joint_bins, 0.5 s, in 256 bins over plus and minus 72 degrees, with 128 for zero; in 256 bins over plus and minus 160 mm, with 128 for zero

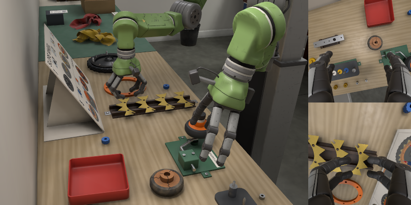R joints -30 10 19 71 137 123 156, 470 33 892, 0 0 -100, 98 21 0, 33, tips 18 -25 131, 18 24 131, -18 24 131, -18 -24 131. L joints 54 8 21 96 137 148 148, 399 528 1030, 32 -1 -95, -26 -96 -8, 126, tips 18 74 147, 18 -74 147, -18 -74 147, -18 74 147. Torso joints 838. Base. Camera 677 1061 1438, -25 -84 -48, -96 28 1

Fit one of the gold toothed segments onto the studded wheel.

129 133 119 122 137 112 136 68 128 128 128 128 128 128 128 128 128 128 128 128 128 128 128 128 128 128 128 255 128 128 128 128 128 128 128 128 128 128 128 128 128 128 128 128
